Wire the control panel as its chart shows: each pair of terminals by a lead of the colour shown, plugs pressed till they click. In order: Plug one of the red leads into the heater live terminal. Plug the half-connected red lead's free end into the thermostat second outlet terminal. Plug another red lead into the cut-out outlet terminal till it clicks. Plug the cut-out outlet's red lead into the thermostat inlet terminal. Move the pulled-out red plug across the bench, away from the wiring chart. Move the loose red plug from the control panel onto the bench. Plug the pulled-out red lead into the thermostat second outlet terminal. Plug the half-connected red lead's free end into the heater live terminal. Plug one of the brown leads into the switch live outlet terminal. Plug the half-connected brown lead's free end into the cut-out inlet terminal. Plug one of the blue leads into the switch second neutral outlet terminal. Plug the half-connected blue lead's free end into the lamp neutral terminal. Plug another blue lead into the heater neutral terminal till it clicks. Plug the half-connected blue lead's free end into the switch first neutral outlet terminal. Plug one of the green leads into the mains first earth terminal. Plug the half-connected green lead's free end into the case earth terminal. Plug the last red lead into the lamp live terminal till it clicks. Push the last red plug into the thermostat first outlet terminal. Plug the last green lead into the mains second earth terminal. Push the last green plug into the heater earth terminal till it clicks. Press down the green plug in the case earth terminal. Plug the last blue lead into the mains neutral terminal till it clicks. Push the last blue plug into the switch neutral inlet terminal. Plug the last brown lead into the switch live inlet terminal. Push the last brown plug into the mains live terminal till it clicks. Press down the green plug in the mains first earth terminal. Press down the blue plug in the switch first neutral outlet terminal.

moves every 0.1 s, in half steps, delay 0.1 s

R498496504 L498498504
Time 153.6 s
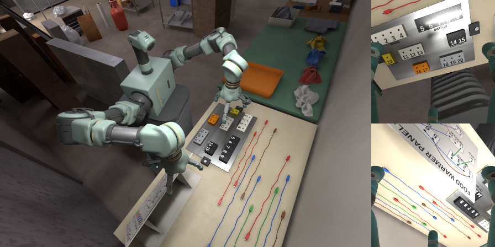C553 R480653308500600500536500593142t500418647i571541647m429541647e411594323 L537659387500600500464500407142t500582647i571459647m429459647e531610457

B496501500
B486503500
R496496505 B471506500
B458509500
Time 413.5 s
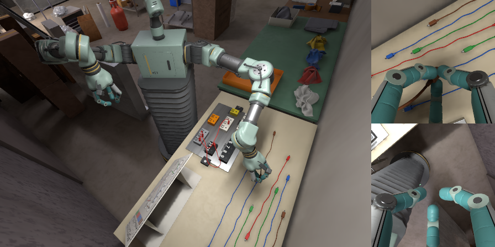C553 R410622378500600501401500513023t500480647i517510646m483509646e353583415 L566698318540585466443494418009t500515646i508503641m486498644e568619398

L456500553537500495500e467498472
L453498556539502496500e468498474
L450496557541504497500
L449492560542504499500
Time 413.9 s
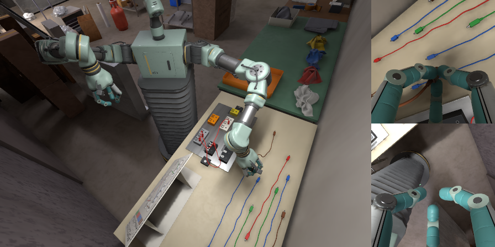C553 R410622378500600501401500513023t500480647i517510646m483509646e353583415 L559699327542589484443513419009t500515646i508503641m486498644e564618395

L448490562542504499500e466500474
L445490563541504501500e464500473
L443494564543504502500
L440496565542504504500
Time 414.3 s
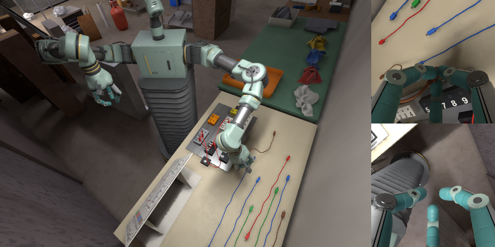C553 R410622378500600501401500513023t500480647i517510646m483509646e353583415 L551698337542591503440530426009t500515646i508503641m486498644e559617391

L441496568542504504500
L439498567543506506500
L438500569543506506500
L440506565542506508500
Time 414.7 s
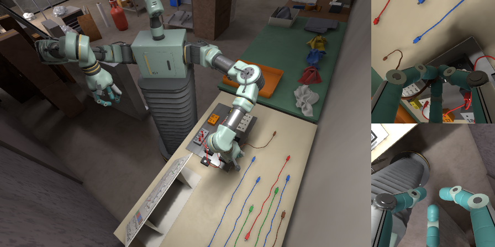C553 R410622378500600501401500513023t500480647i517510646m483509646e353583415 L543698346540589521438543435009t500515646i508503641m486498644e555616389

L454518549530504507500
L473532530518502504500
L489550515
L498564505
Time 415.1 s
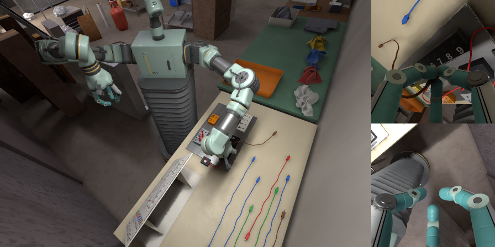C553 R410622378500600501401500513023t500480647i517510646m483509646e353583415 L536702353538586534435551444009t500515646i508503641m486498644e550618386

L500570504
L499568502
L499554502
L499540502
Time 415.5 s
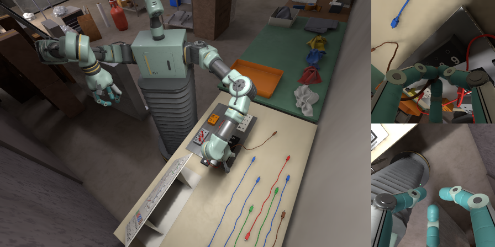C553 R410622378500600501401500513023t500480647i517510646m483509646e353583415 L536713353538586535435551444009t500515646i508503641m486498644e548625384

L499524502
hold
hold
hold
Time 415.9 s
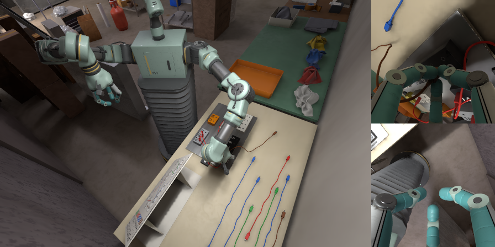C553 R410622378500600501401500513023t500480647i517510646m483509646e353583415 L536717353538586535435551444009t500515646i508503641m486498644e547629383

hold
hold
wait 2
L500502500501500494500
L499506497502500486500
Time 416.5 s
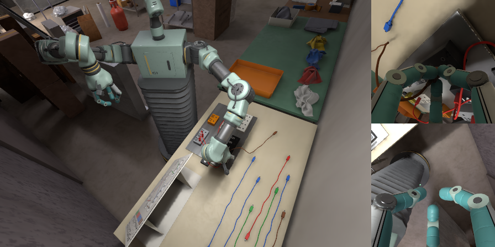C553 R410622378500600501401500513023t500480647i517510646m483509646e353583415 L536717353538586535435551444009t500515646i508503641m486498644e547629383

L497510497505500480500
L496510498505500480500e452526480
L496508500504500486500e466528487
L497506501501500492500e481526494
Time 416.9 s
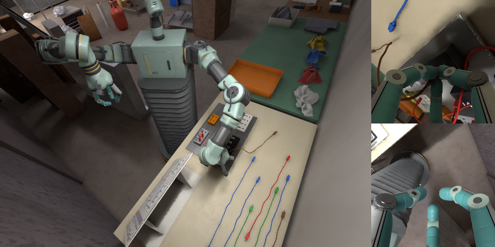C553 R410622378500600501401500513023t500480647i517510646m483509646e353583415 L536719353545582536439557445009t500515646i508503641m486498644e542631381

L499504502
L500506504
L500506504
L499506502
